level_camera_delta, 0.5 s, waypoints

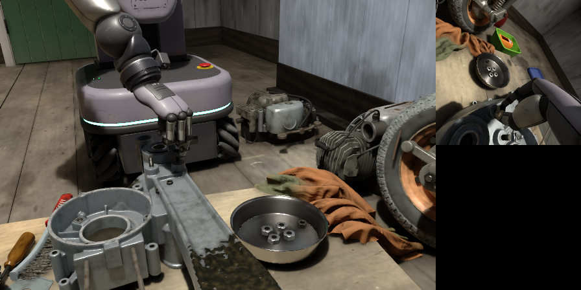R -76 247 567, 0 100 0, 76 0 -65, 3, tips 13 28 104, 13 50 105, 5 37 55, -8 35 49. Camera 465, -1 39 92, 100 4 0

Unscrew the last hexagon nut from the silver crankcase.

R501499499500364500497t500506498i501493498m500500499r500501499
